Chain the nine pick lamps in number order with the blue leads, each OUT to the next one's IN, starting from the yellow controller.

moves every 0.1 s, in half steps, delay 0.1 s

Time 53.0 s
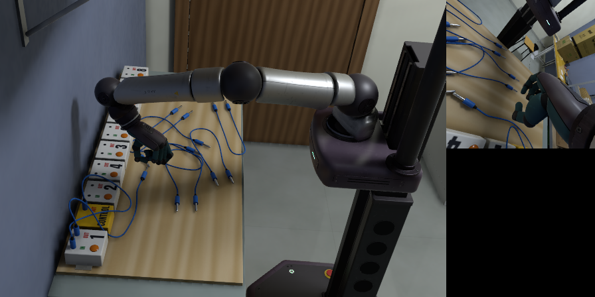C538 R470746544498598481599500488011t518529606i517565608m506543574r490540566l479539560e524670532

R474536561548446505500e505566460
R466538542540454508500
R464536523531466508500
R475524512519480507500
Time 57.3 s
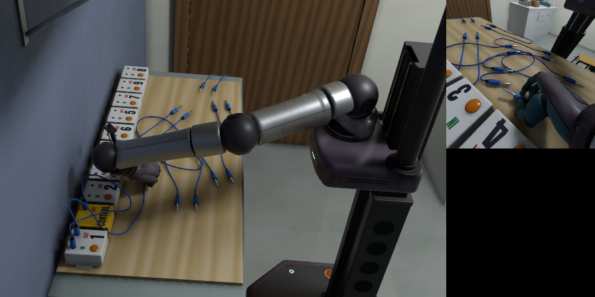C538 R462773563487590542595500531001t518535605i519557607m506544563r490542557l478541551e526700524

R522456454500468500500e553468407
R531466436500456500500e577476385
R537480424500446500500
R539494419500442500500e605494385
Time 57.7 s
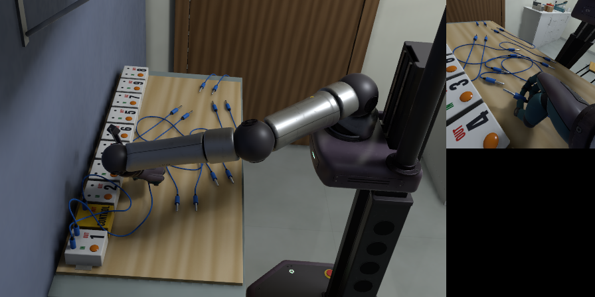C538 R465767555479590538587500549001t518535605i519557607m506545563r490542556l478542551e533695510

R538508423500444500500e607510400
R534520430501448501500e597518419
R524530449501462501500e570524448
R516536469500476500500
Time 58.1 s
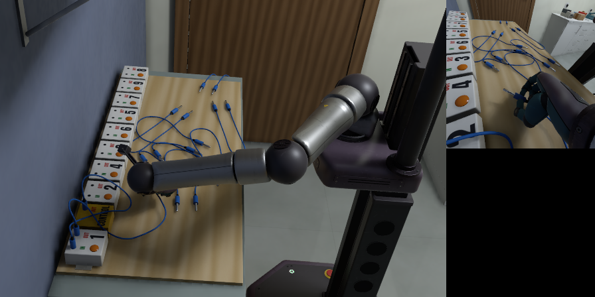C538 R470769542468590530568500574001t518535605i519557607m506545563r490542556l478542551e550695493

R508532486500488500500
R504524496
hold
hold
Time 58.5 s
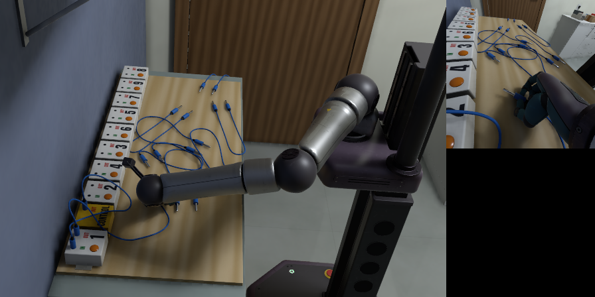C538 R471774539465590527562500579001t518535605i519557607m506545563r490542556l478542551e556698489

hold
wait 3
Rt501509495i502490494
Rt500500499i500499500
Rt500498500i500502500
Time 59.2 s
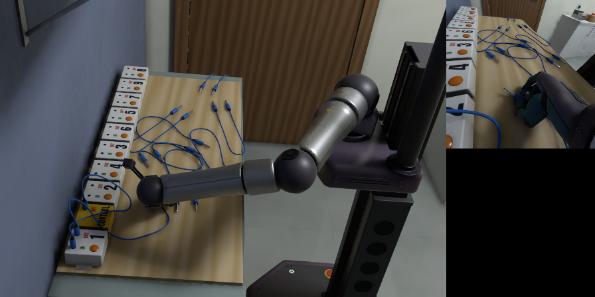C538 R471775539465590527562500579001t518535605i518557607m506545563r490542556l478542551e556699489

Rt500496500i499504500
Rt500493502i499506499m500499503r500499502l500499501
Rt500494501i499506500m500499507r500497503l500499504
Rt500498500m500498507r500499506l500499503
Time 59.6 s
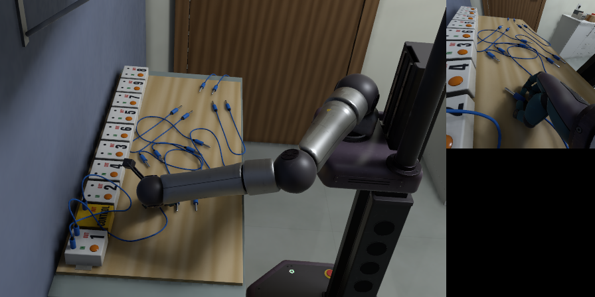C538 R471774539465590527562500579008t517531606i518562608m506545563r490542556l478541551e556699489

Ri500501500m500499507r500499504l501498504
R501500501t500501500m500500505r500500503l501499504
Rr500500502l501499504
Rr500500502
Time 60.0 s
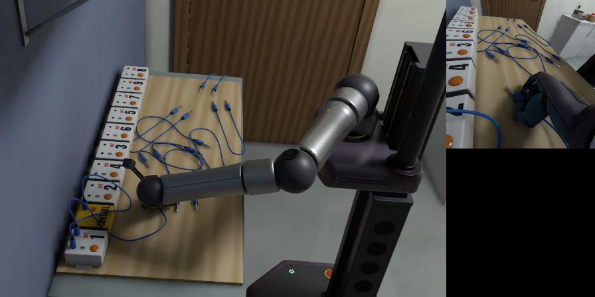C538 R471774539465590527562500579011t517528606i517566608m506543571r490540562l478539556e556699489

Rm500500501r500500502l500500502
R503500503r500500502
Rr500500502
hold
hold
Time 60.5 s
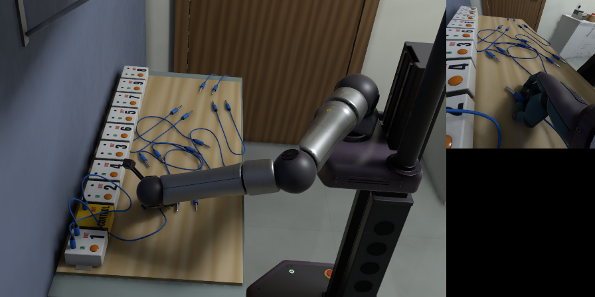C538 R471775539465590527562500579011t517529606i518565608m506543574r490540565l479539560e556699489

R503498500500516500500
R501498499500532500500
R500498500499544499500
R499498501499544499500
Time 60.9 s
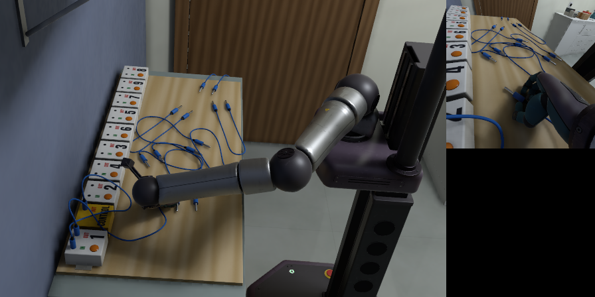C538 R471775538468590531570500572011t517529606i518565608m506543574r490540566l479539560e553699491

R500498500500532500500
R501498501500518500500
hold
hold
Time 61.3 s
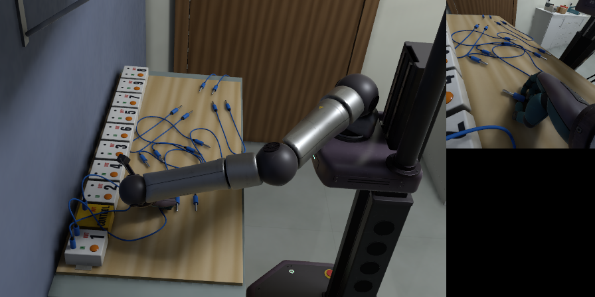C538 R471775539474590536581500559011t517529606i518565608m506543574r490540566l479539560e546700497

hold
Rt500505500i500495500
hold
Ri500495500
Ri501495500
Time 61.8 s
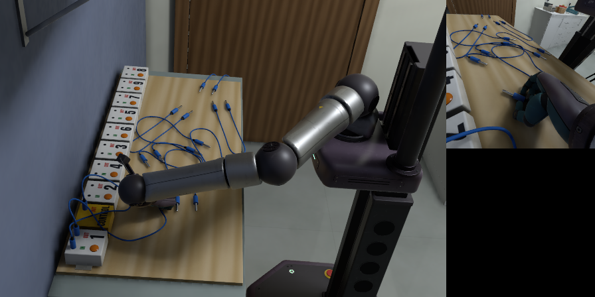C538 R471775539475590536581500558006t517532606i518562608m506543574r490540566l479539560e546700497

Rt500501500i501495500
Rt500497500i500499500
Rt500501498i500498498m500500499r500500499l500500499
Rt501504497i501496497m500500497r500500497l501500497
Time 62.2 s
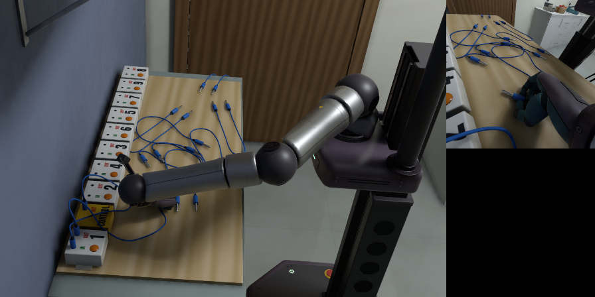C538 R471775539475590536581500558003t517533607i519559608m506543574r490540566l479539560e546700497

Rt501506497i501495497
Rm500500497r500500497
Rt500505498i501493497m500500497r500500497l501500497
Rm500500497
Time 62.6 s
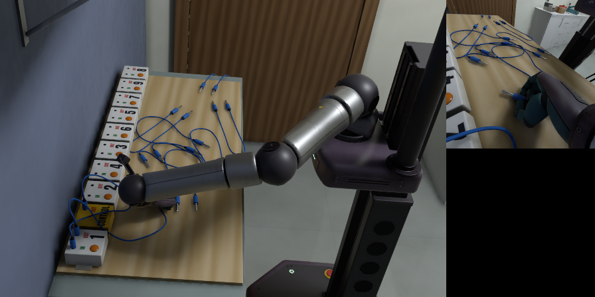C538 R471775539475590536581500558002t518534605i519558607m506543571r490540563l479539557e546700497

Rt500505498m500500497r500500497
Rm500500497r500500497l500500498
hold
Rm500500497r500501498l500501498
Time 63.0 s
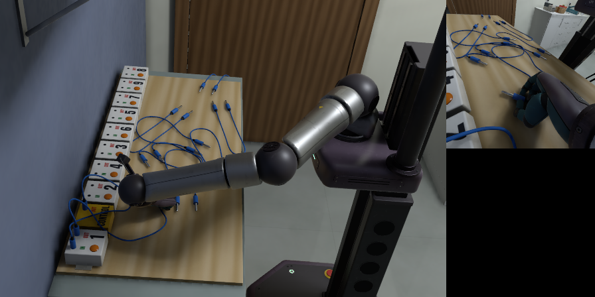C538 R471775539475590536581500558001t518534606i519557607m506543567r491540559l479539554e546700497

R501496501
R501486501
R501470501m500501499r499501499l500501499
R506442503494506497500
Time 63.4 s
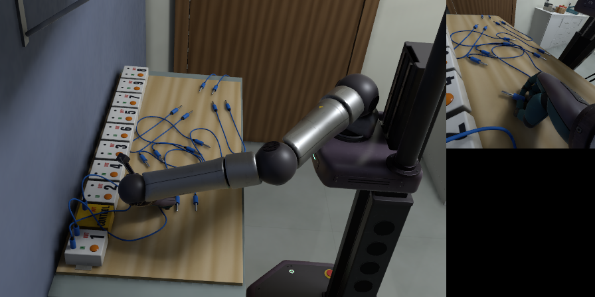C538 R471774539475590536581500558001t518534606i519558607m506543564r491540557l479540552e546700497

R509418503489514495500
R516412504480528489500m500501499r500502499l500501499
R521420504473540485500
R524440507466550484500
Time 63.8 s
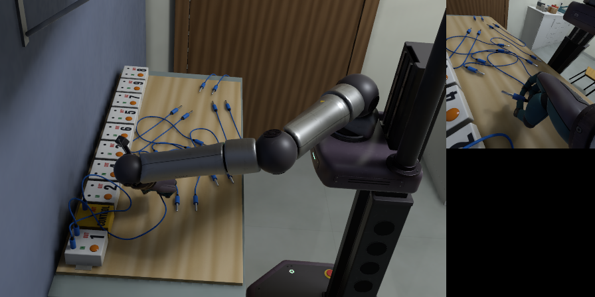C538 R472763538480592532585500552002t518534606i519558607m506544563r490541557l479541551e545692497

R524458507460556484500
R519468507457558487500
R511470505455558490500
R503468506453556494500e454440583
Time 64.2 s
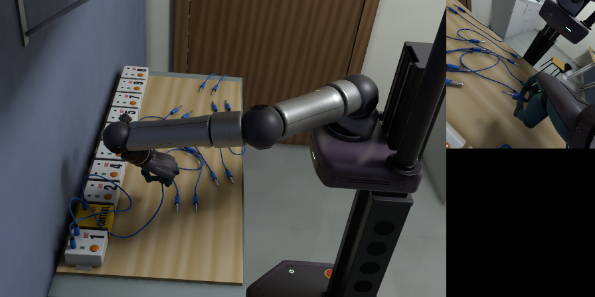C538 R477755538497599513598500520002t518534606i519558607m506545563r490543556l478542551e536682507

R496468504455556498500e458430590
R490466504453558502500e467424593
R484464502455558507500e476432583
R482462502455558509500
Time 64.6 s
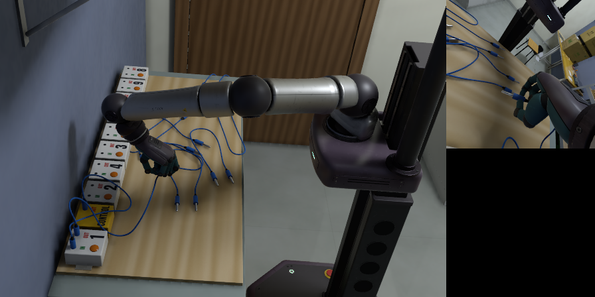C538 R476750538498599487599501487002t518534606i519558607m506545563r490543556l478542551e529671521

R479460499456556514500
R476460499456556516500
R472460498458556521500
R469460498461558523500
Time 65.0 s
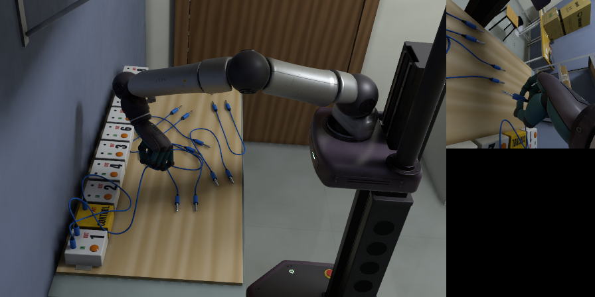C538 R471743536482592466589501455002t518534606i519558607m506545563r490543556l478542551e528661531

R467460496464558526500
R463462495467558529500
R460466492468556533500
R452468490471556536500
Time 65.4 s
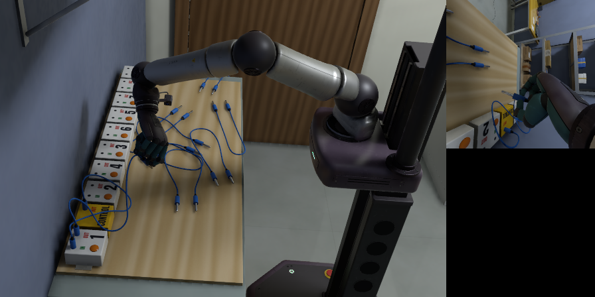C538 R464737535456579458569500428002t517534606i519557607m506545563r490543556l478542551e531651536

R442472489472556537500
R425480483478556537500
R409492479481554537500
R389508477487548534500
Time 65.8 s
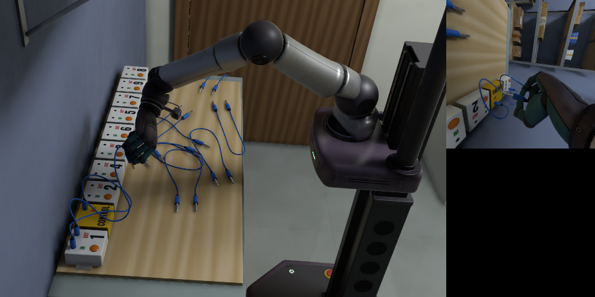C538 R452732533428561466543500410002t517534606i519557607m506545563r490543556l478542551e534645538

R379526476491540530500e470556488
R389546477495530523500
R410558481496520518500
R445556488497512511500
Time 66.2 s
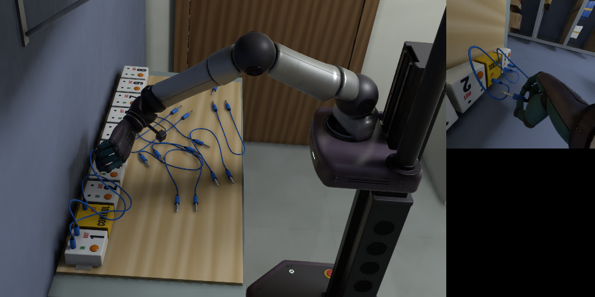C538 R432736529414547481522500402002t517534606i519557607m506545563r490543556l478542551e530651536

R472544495
R490526499
hold
hold
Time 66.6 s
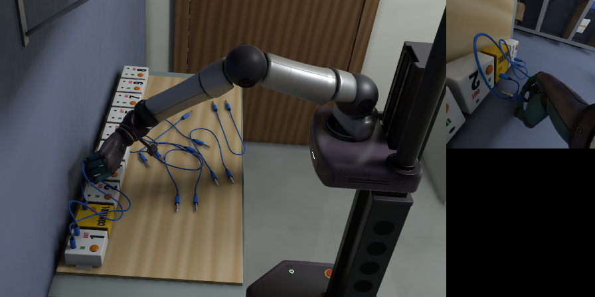C538 R426743528412544484518500402002t517534606i519557607m506545563r490543556l478542551e526660537

R503500500
hold
hold
R501506501499500501500
R501514501496500504500
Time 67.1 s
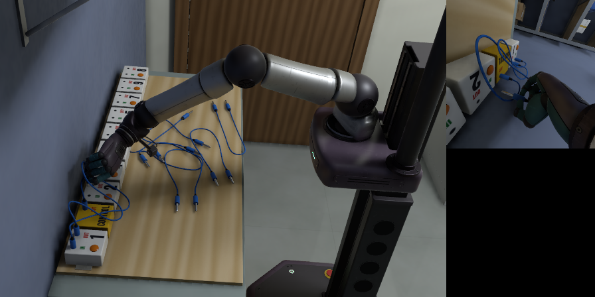C538 R426744528412544484518500402002t517534606i519557607m506545563r490543556l478542551e526660537

R503522503493500504500
R503524503493500504500
R501524501493500504500
R503524503493500504500
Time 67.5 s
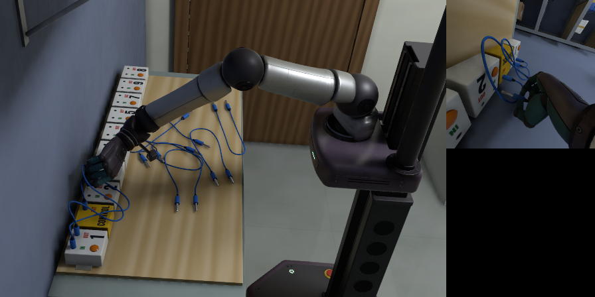C538 R426747528411542483518498402002t517534606i519557607m506545563r490543556l478542551e525663538

R501518501t501506497i501493497
R501514501
R501512501
R501512501
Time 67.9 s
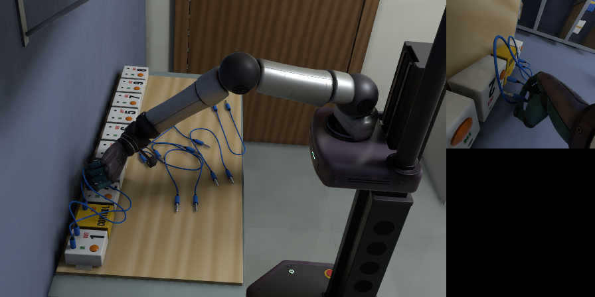C538 R426750528410540482518495402002t518534606i518557608m506545563r490543556l478542551e523666539

R503508503
hold
hold
hold
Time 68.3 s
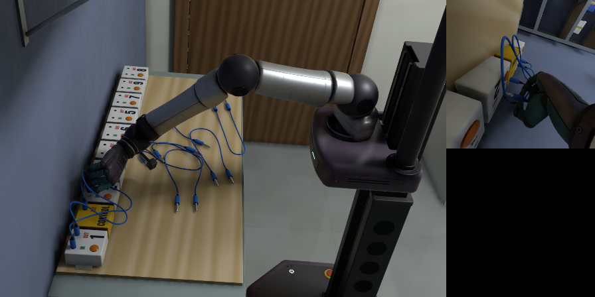C538 R426752528410539481518495402002t517534606i518557608m506545563r490543556l478542551e523668539

R503502500t501509496i502490495m500500501
R504504501t502517491i503483490m500500502r500500501l500499501
R504510501t504525483i506476482m500500501
R503516503t504526482
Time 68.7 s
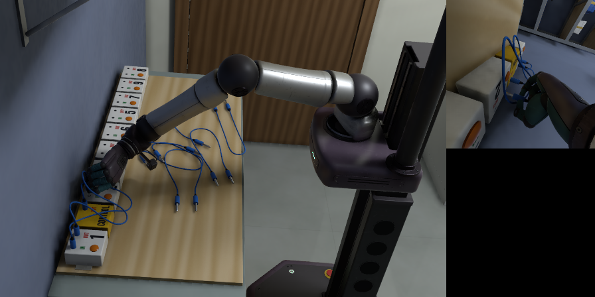C538 R426753528410539482518495402002t517534606i519557608m506545564r490543556l478542551e523668539

R503522503t504527482i505476481m500500499r500500499l500501500
R501526501i506476481
R501528501
R501528501
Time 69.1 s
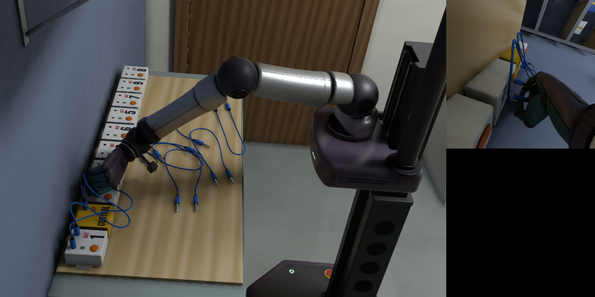C538 R426755528410539481518495402001t517535606i518557608m506545563r490543556l478542551e522670540

R501534501
R501538501
R501530501
hold
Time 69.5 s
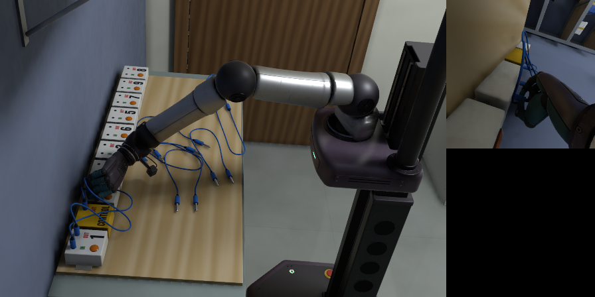C538 R426758528410539481518495402001t515535606i518557608m506545563r490543556l478542551e521673540

hold
R503510503
R503504503t505519488i504482487m500499502r500500502l501499501
R503502503t503506497i501496496m500500506r500499503l501499503
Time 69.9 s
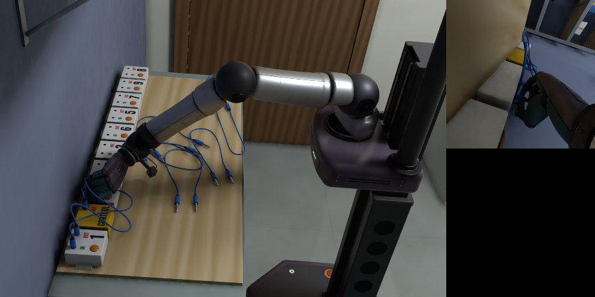C538 R426759528410539481518494402001t515535606i518557608m506545563r490543556l478542551e521673540

Rt502495500i499507499m500498508r500498508l500498504
Rt502493501i499508500m500499505r500499505l501498506
R504500501t502492502i499508501m500500502
R514492503m500500502r500500502l501499504
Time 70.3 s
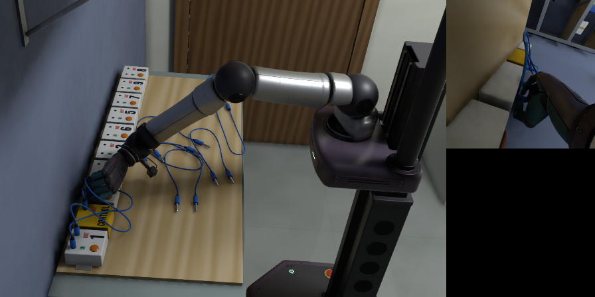C538 R426760528410540481518495402008t517530606i518564607m506543571r490541563l479539557e521673540

R528484505500502500500t501496501i500501500m500500504l500500502
R554474510501508493500t501498500i500499500r500500502
R575460511503518486500r500500502
R591452509504530473500t500502499
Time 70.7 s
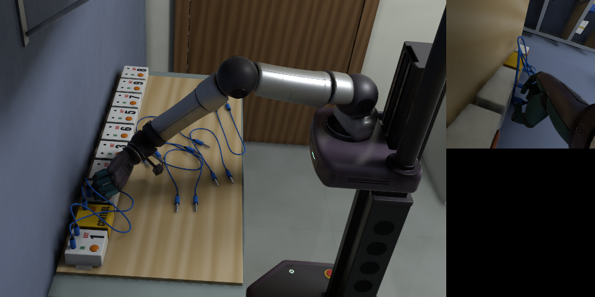C538 R432757529410541484515495401013t518526607i517566608m506543574r490541565l479539560e523669539

R592450508502540463500r500499501
R586458505500546456500
R579466507498550453500t499501500e576402464
R571474510495552453500
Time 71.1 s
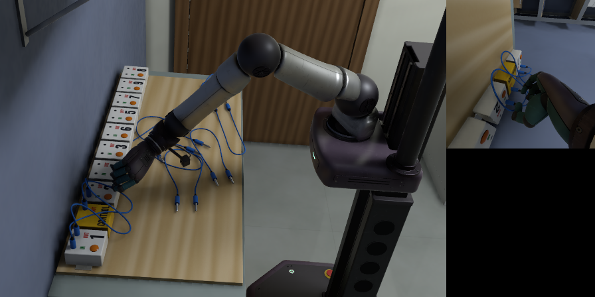C538 R445751530417556501496495400012t518528606i517565608m506543574r490540566l479539560e533650532

R564482511491552452500
R560488513486552454500
R557494516485552455500
R556498517481554457500
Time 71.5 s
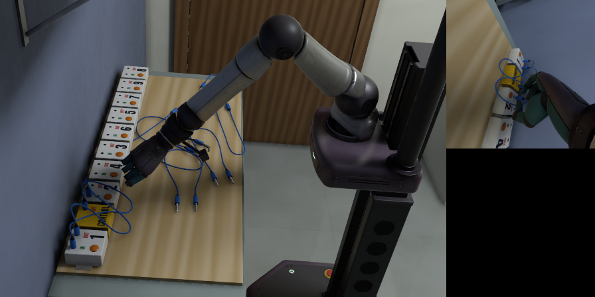C538 R458748533442579521462496408011t517528606i517565608m506543574r490540566l479539560e543637530

R553502520476554458500
R551506522474554461500
R551508522471552464500
R553510523467552465500
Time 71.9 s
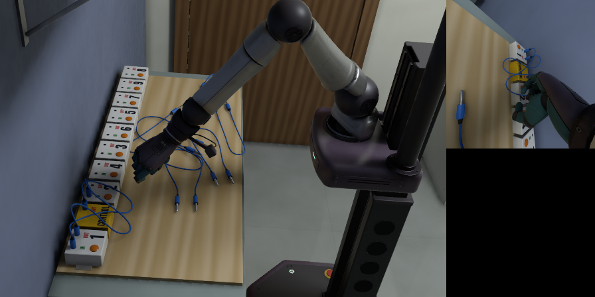C538 R466749536467591523438497422011t517528606i517565608m506543574r490540566l479539560e548629536

R551510524465552467500e500482558
R553512526463554470500e500486555
R553514526460554473500e497490550
R554514527458554477500
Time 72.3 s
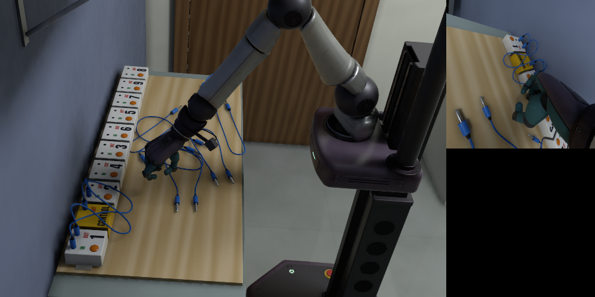C538 R477752539493599509414499448011t517528606i517565608m506543574r490540566l479539560e548626546

R551514527459550480500
R544512523464542485500
R534510516473532491500
R520504511484520496500
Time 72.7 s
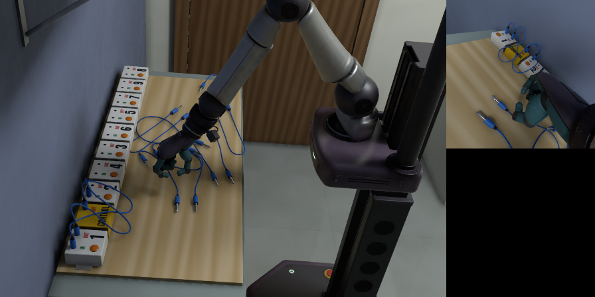C538 R485754542503599486403500474011t517528606i517565608m506543574r490540566l479539560e548625553

hold
R506500503
hold
hold
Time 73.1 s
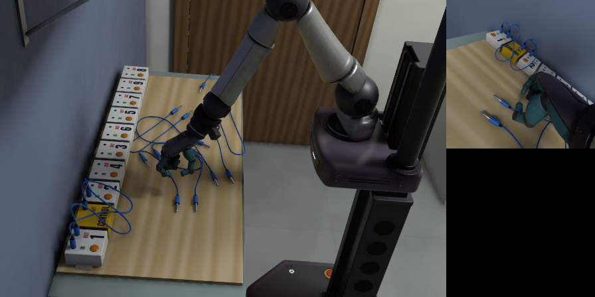C538 R487755543504598481402500480011t517528606i517565608m506543574r490540566l479539560e547625554

hold
R501512499491506497500
R503528494482512496500
R504554490469522495500
R505574489462528497500
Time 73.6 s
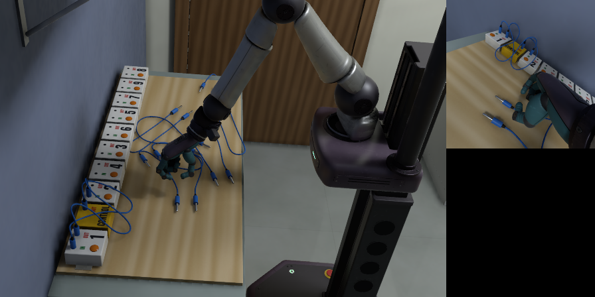C538 R487758542504597475401500484011t517528606i517565608m506543574r490540566l479539560e546626554

R505584489465526497500
R504582493473520499500e434584503
R503562497
R503540500
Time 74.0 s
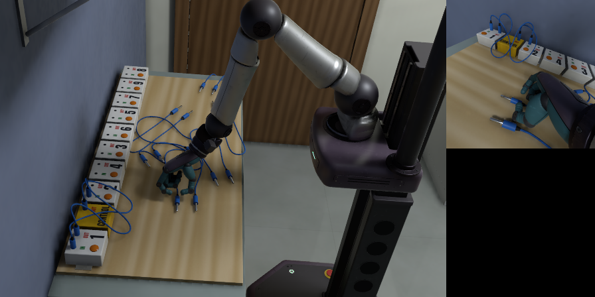C538 R487771539501590457400501498011t517528606i517565608m506543574r490540566l479539560e534639556

R503520500
hold
hold
hold
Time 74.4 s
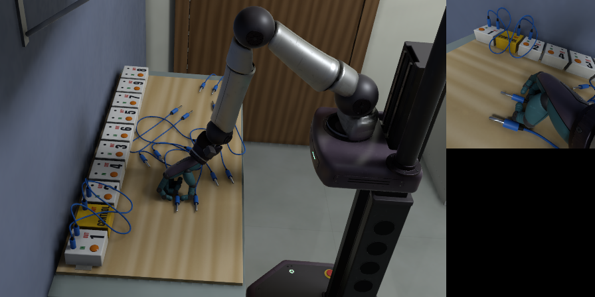C538 R487775539501590456400500499011t517528606i517565608m506543574r490540566l479539560e531644556

hold
Rt500505500i500495500
hold
Ri500495500
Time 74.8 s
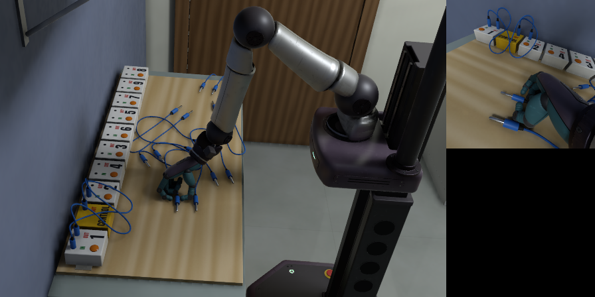C538 R487775539501590456400500499010t517529606i517565608m506543574r490540566l479539560e531644555

Ri500495500
Rt500501500i501495500
Rt500497500i500499500
Rt501500499i501498498m500500499r500500499l500500499
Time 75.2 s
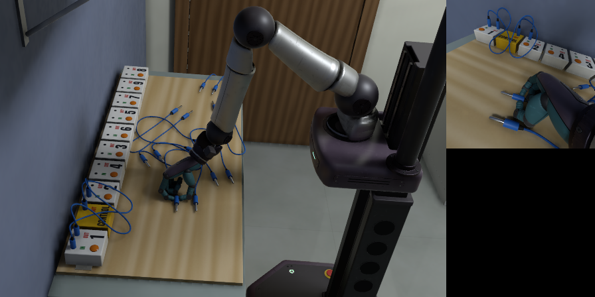C538 R487775539500590456400500499003t517533607i518559609m506543574r490540566l479539560e531644555

Rt501504497i501496497m500500497r500500497l500500497
Rt501506497i501494496l501500497
Rm500500497r500500497
Rt500505498i501493497m500500497r500500497l501501497
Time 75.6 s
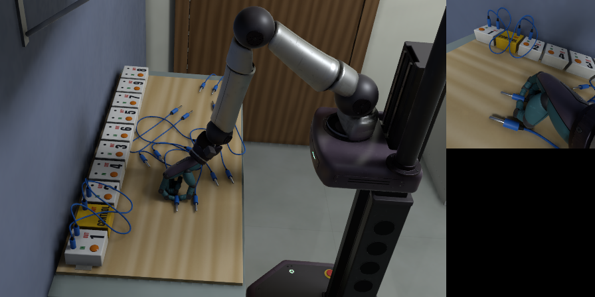C538 R487775539501590456400500499002t518534605i519557607m506543572r490540563l479539557e531644555

Rm500500497
Rt500505498m500500497r500500497l500500498
Rm500500497r500500497l500500498
hold
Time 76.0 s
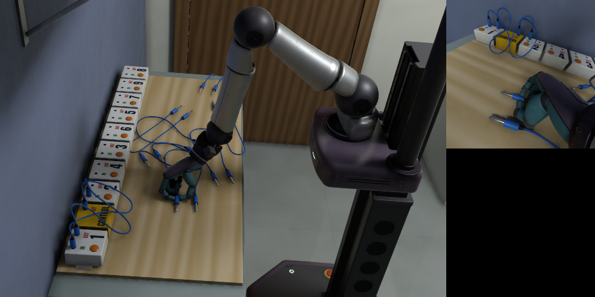C538 R487775539501590456400500499001t518534606i518557607m507543568r491540560l479540554e531644555

Rm500500497r500501498l500501498
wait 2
R501492501m500501498r499501499l500501499
R501480501
R500460494504494501500
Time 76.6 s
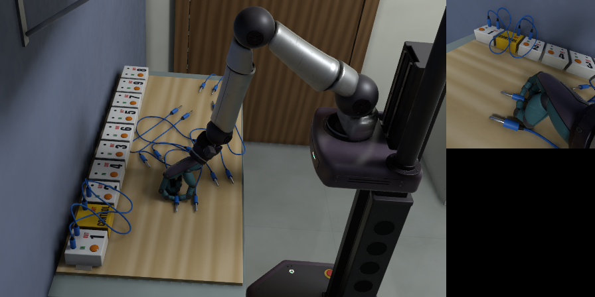C538 R487775539501590456400500499001t518534606i518557607m507544564r490541558l479541552e531644556

R498440484513484501500m500501499r500501499
R497430469523472502500
R495432456533460504500
R492442448540452508500
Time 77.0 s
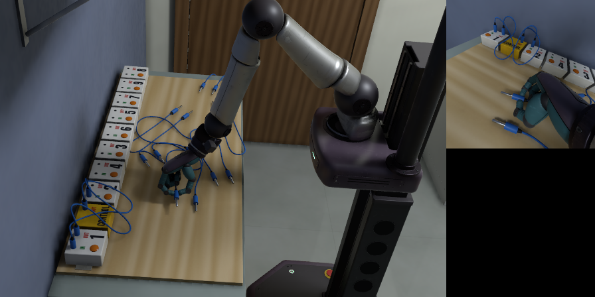C538 R487768538502592460400500494002t518534606i518557607m507545563r490542557l478541551e536636554

R492454442541446512500
R490462444541444515500
R489466445541444518500e532480455
R485468455540444522500
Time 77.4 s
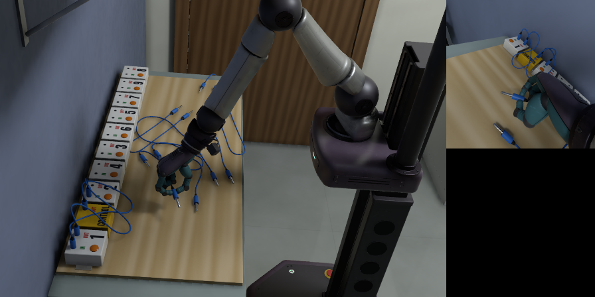C538 R486759529506599485407500463002t518534606i518557607m507545562r490542556l478541551e544629549

R481470465537444525500
R477470478535444528500
R470470491532444530500
R463470504529444533500
